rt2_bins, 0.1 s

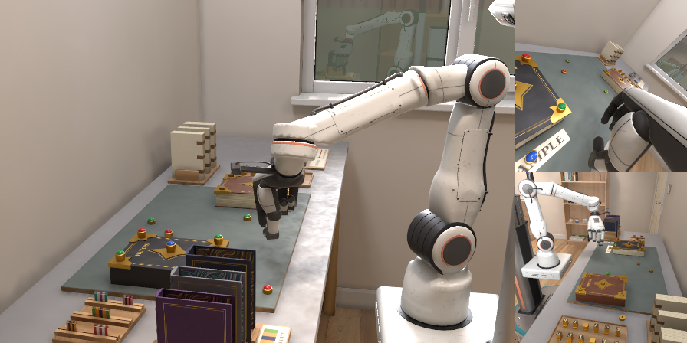R 450 13 885, 2 -5 -100, 32 -95 6, 18, tips 24 38 154, 24 94 156, 9 62 105, -14 57 94, -31 56 84. Base. Camera 297 1259 1423, 13 -95 -30, -99 -14 1

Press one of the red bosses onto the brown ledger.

0 124 149 125 128 129 139 220 128 128 128 128 128 128 128 128 128 128 128 128 128 128 128 128 128 128
